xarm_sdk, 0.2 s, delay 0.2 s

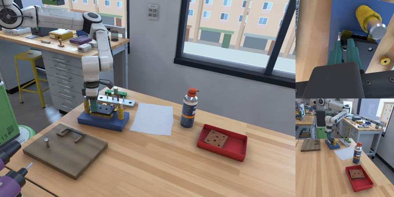R 734 15 87, -1 0 -100, -48 87 0, 11. Base. Camera 1281 -687 667, -31 80 -51, 92 38 4
arm.set_servo_cartesian([734.3, 15.1, 87.3, -180.0, -0.4, -151.0])
arm.set_gripper_position(103)
base.move(0.0, 0.0, 0.0)

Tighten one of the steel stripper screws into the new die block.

arm.set_servo_cartesian([734.5, 15.2, 86.9, -180.0, -0.4, -150.8])
arm.set_gripper_position(239)
base.move(-0.1, 0.0, 0.0)
